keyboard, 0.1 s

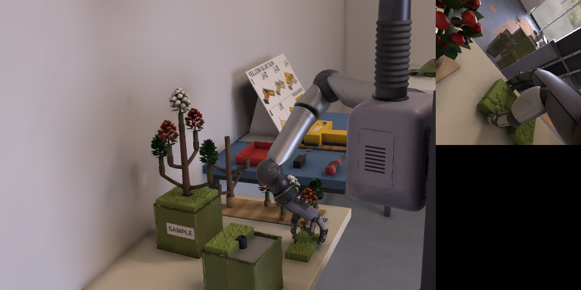R 196 685 1276, 0 100 0, 90 0 -43, 55, tips 13 4 105, 20 71 106, 5 72 105, -8 34 50. Base. Camera 705, -2 31 95, 100 6 0

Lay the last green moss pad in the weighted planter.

> d1 r10 s1 x15
